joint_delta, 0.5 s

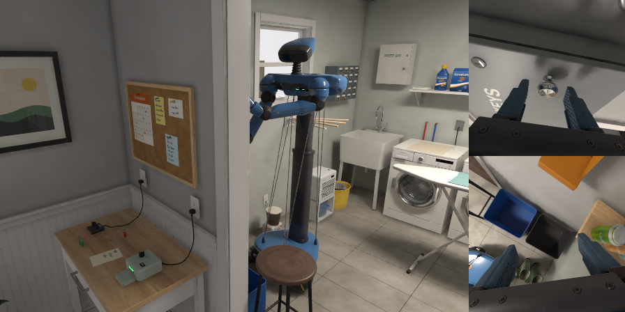R joints 2 32 91 4 -102 137, 672 -217 1145, 37 6 -93, 64 -74 21, 94. L joints -31 75 61 -64 -67 128, 801 -2 1645, 91 42 1, 1 0 -100, 56. Torso joints 830. Camera 1899 1364 1770, -65 -70 -30, -73 68 0

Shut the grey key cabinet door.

R500501498500501500500 L440448628473433443500
